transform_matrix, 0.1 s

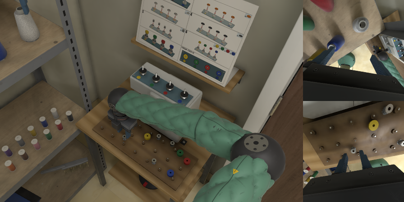R 787 -321 762, 0 0 -100, -66 -75 0, 36. L 901 -9 1260, 0 0 -100, 0 -100 0, 110. Camera 178 -373 1715, 63 -6 -78, -7 -100 2
right matrix: 0.747 -0.664 0.001 0.787 -0.664 -0.747 -0.002 -0.321 0.002 0.001 -1.000 0.762; gripper: 0.036
left matrix: 1.000 0.000 0.000 0.901 0.000 -1.000 0.002 -0.009 0.000 -0.002 -1.000 1.260; gripper: 0.110

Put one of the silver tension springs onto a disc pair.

right matrix: 0.748 -0.664 0.003 0.787 -0.664 -0.748 -0.001 -0.321 0.003 -0.001 -1.000 0.755
left matrix: 1.000 0.000 0.001 0.901 0.000 -1.000 0.001 -0.009 0.001 -0.001 -1.000 1.260
